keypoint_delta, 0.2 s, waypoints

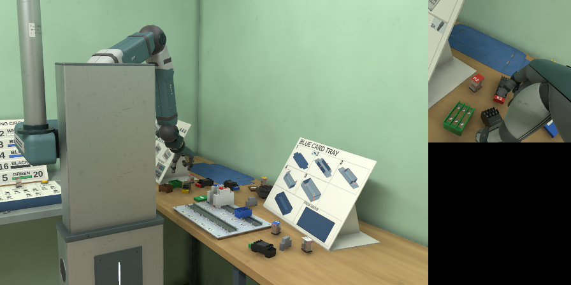R -129 459 1793, -22 92 34, 82 -2 58, 40, tips 15 9 125, 15 84 125, 6 43 74. Base. Camera 556, 0 19 98, 100 -2 0

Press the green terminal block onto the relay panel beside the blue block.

R495519511488492510498495512t500500500i500500500m500501499 B499500500
